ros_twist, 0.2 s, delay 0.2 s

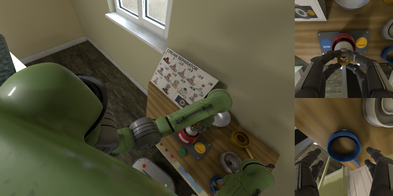R 298 -309 825, -19 -16 -97, 65 -76 0, 115, tips 18 -66 146, 18 65 147, -18 65 147, -18 -65 147. L 447 -25 959, 0 0 -100, -27 -96 0, 9, tips 19 13 145, 18 -12 145, -18 -12 145, -18 13 145. Base. Camera 89 42 1588, 45 34 -83, 61 -79 0

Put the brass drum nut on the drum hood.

right_twist: {linear: {x: 0.000, y: 0.000, z: 0.000}, angular: {x: 0.00, y: 0.00, z: 0.00}}
right_gripper: {position: 0.115}
right_thumb: {thumb_x: 0.000, thumb_y: 0.000, thumb_z: 0.000}
right_index: {index_x: 0.000, index_y: 0.000, index_z: 0.000}
right_middle: {middle_x: 0.000, middle_y: 0.000, middle_z: 0.000}
right_ring: {ring_x: 0.000, ring_y: 0.000, ring_z: 0.000}
left_twist: {linear: {x: 0.001, y: 0.000, z: -0.015}, angular: {x: 0.00, y: 0.00, z: 0.39}}
left_gripper: {position: 0.000}
left_thumb: {thumb_x: 0.000, thumb_y: 0.000, thumb_z: 0.000}
left_index: {index_x: 0.000, index_y: 0.000, index_z: 0.000}
left_middle: {middle_x: 0.000, middle_y: 0.000, middle_z: 0.000}
left_ring: {ring_x: 0.000, ring_y: 0.000, ring_z: 0.000}
cmd_vel: {linear: {x: 0.000, y: 0.000}, angular: {z: 0.00}}
